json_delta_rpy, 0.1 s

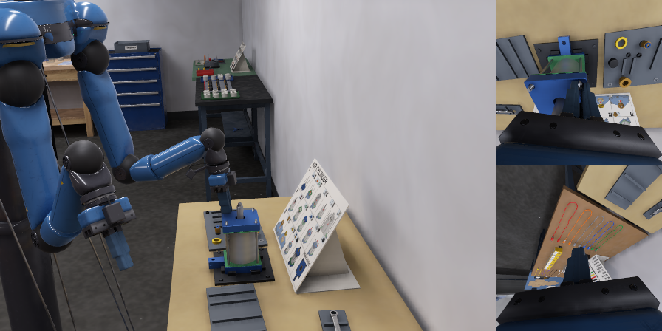R 383 -469 333, 40 -33 -86, 64 77 0, 0. L 489 141 186, 14 -1 -99, 6 100 0, 8. Base. Camera 740 -1365 843, -11 94 -32, 99 11 -3

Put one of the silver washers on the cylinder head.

{"left": {"grip": 0.24}}
